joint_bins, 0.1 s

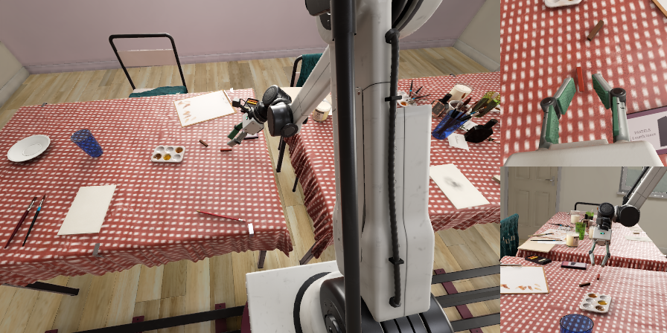R joints -2 43 152 42 85 -85, 648 190 55, 6 67 -74, 100 -9 1, 28. Torso joints 253. Camera 53 190 670, 59 -8 -80, -13 -99 0

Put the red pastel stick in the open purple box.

128 128 128 128 128 128 57 128
